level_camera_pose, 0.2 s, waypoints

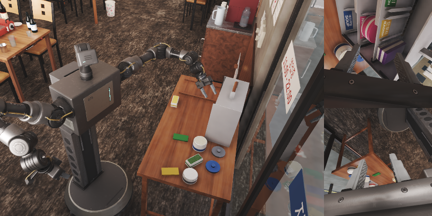R -379 1021 685, 25 90 36, -82 0 57, 46. L 414 1099 1424, 54 71 -45, 63 -70 -34, 70. Base. Camera 1411, 4 66 75, 100 -7 0
R405755421525590536418500557046 L604775606554571455563430466070 B500500500

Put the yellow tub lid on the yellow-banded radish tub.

R405755421525590537418500557046 L597773593542576451569438462070
